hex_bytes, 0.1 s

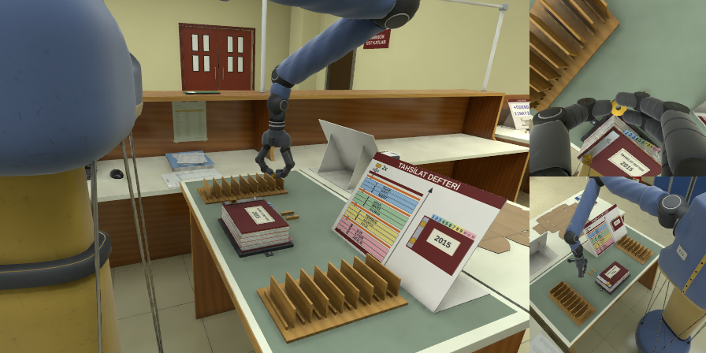R 49 400 1169, 0 100 1, 90 0 -44, 10, tips 0 -19 159, 15 6 159, -15 19 162. Base. Camera 1333, 1 33 94, 100 -3 0

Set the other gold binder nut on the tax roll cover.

7387CD80280C80B70CFFE800800800800800800800800800800800800
